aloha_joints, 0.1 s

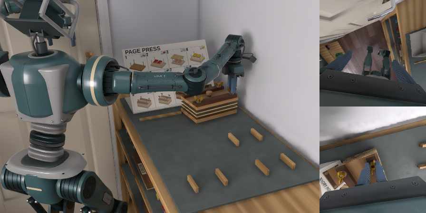R joints 72 72 -49 56 72 -106 36, 428 -635 123, 0 0 -100, -83 -56 0, 16. L joints 138 37 -107 100 -51 97 -120, 389 150 310, 0 0 -100, 0 -100 0, 110. Torso joints 371. Base. Camera -982 -744 708, 86 27 -43, 28 -96 -4
[2.415, 0.640, -1.864, 1.743, -0.882, 1.699, -2.094, 1.00, 1.259, 1.248, -0.863, 0.980, 1.251, -1.848, 0.632, 0.15, 0.371, 0.000, 0.000, 0.000]

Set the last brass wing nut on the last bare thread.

[2.415, 0.641, -1.864, 1.744, -0.882, 1.699, -2.093, 1.00, 1.261, 1.252, -0.862, 0.981, 1.251, -1.852, 0.629, 0.36, 0.371, 0.000, 0.000, 0.000]
